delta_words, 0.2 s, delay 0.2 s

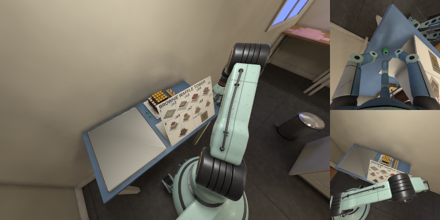R 376 650 575, -11 99 -12, -75 -16 -65, 21, tips 0 -18 147, 16 9 147, -16 9 146. Base. Camera 700, 0 80 60, 100 0 0

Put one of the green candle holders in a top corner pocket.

R down 3 near 1 tipaway 0 open 1t500500500i501500500m500500500 B500500500
